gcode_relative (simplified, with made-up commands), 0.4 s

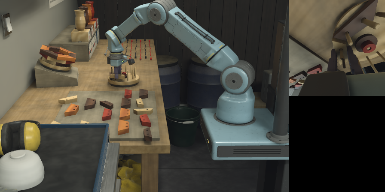R 559 -363 57, -1 0 -100, -39 -92 0, 23. Camera 429 1436 603, 0 -94 -34, -100 0 0

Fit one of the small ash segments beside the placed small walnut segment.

G91 G1 X0.0 Y-0.1 Z-9.4 A0.0 B0.0 C0.0 S0.0
